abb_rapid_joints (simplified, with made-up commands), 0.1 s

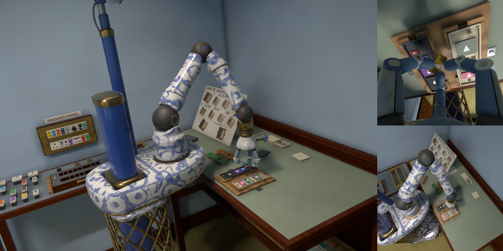R joints -16 44 -47 132 67 34 60, 364 -142 58, 0 0 -100, -81 -58 -1, 18, tips 0 -19 133, 13 8 132, -14 9 132. Torso joints 584. Base. Camera -516 -1142 760, 48 81 -34, 83 -55 -13
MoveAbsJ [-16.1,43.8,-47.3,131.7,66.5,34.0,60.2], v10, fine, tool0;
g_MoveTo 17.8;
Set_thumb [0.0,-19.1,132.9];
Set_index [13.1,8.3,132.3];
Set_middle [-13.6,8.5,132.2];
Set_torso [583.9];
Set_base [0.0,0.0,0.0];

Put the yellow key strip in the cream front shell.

MoveAbsJ [-14.6,46.0,-50.6,132.9,70.9,36.3,70.6], v150, fine, tool0;
g_MoveTo 2.9;
Set_thumb [0.0,-16.1,131.3];
Set_index [12.4,5.6,131.2];
Set_middle [-13.5,7.5,131.0];
Set_base [0.2,-0.1,0.0];
